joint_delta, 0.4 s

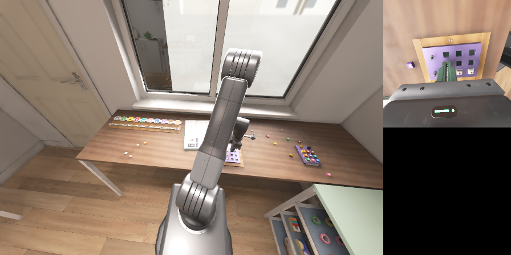R joints 21 49 100 0 31 70, 444 -214 36, 0 0 -100, -100 1 0, 3. Torso joints 433. Base. Camera -87 7 738, 71 7 -70, 10 -100 0

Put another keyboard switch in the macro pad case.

R500502500500498500516 B500500500
